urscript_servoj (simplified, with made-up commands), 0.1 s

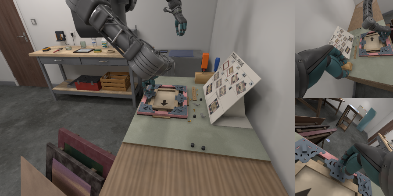R joints 49 18 -99 97 85 -80 -100, 210 1 911, 0 0 -100, -100 1 0, 7, tips 15 34 124, 24 56 125, 7 56 125, -10 43 56. L joints -11 145 -33 122 28 35 60, 379 400 1196, 1 0 -100, -58 82 0, 25, tips 15 -27 124, 23 -66 126, 6 -67 126, -10 -40 66. Torso joints 549. Base. Camera 399 -859 1392, -19 83 -52, 98 20 -5
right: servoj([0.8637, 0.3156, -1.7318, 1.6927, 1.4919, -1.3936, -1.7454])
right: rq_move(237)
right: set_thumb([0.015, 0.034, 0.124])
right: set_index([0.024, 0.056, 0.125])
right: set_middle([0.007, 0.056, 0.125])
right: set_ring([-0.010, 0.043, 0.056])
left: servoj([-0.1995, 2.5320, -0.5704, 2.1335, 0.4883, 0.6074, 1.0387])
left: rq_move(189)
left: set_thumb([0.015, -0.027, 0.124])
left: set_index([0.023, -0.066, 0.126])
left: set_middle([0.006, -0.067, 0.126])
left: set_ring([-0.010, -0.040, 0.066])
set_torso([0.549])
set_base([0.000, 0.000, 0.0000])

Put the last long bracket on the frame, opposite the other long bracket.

right: servoj([0.8605, 0.3174, -1.7294, 1.6882, 1.4971, -1.3913, -1.7557])
right: rq_move(255)
right: set_thumb([0.017, 0.050, 0.118])
right: set_index([0.022, 0.048, 0.123])
right: set_middle([0.006, 0.048, 0.122])
left: rq_move(188)
left: set_thumb([0.015, -0.027, 0.125])
left: set_index([0.023, -0.067, 0.126])
set_base([0.000, 0.000, -0.0002])
